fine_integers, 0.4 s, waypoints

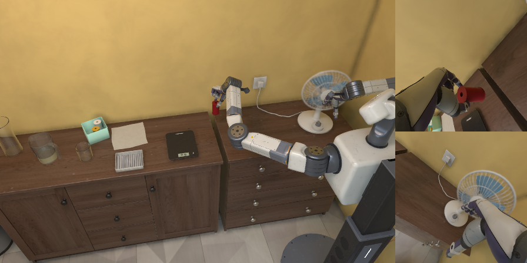R 448 -54 282, 0 0 -100, 100 0 0, 96, tips 15 -12 123, 21 106 124, 4 106 125, -13 107 122, -28 104 102. L 721 478 204, 0 38 -93, -100 1 0, 23, tips 15 -21 124, 15 -73 125, 6 -45 62, -10 -42 56, -22 -42 50. Base. Camera -717 820 1343, 73 -11 -68, -17 -98 -2
44811,-5403,28233,-22207,-22209,0,9600,1492,-1201,12307,2112,10562,12425,394,10631,12533,-1256,10666,12164,-2815,10435,10224,72055,47814,20424,-20012,20207,3936,2332,1508,-2071,12397,1478,-7324,12500,625,-4482,6249,-1012,-4237,5586,-2203,-4185,5048,0,0,0

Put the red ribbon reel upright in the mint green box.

44803,-5377,28232,-22206,-22206,-1,9600,1492,-1200,12307,2112,10562,12425,393,10631,12533,-1256,10666,12164,-2815,10434,10224,72063,47894,20408,-19990,20247,3879,907,1634,-4155,11884,1739,-5266,12007,626,-4484,6240,-972,-4110,5714,-2128,-4088,5120,-4,1239,-29
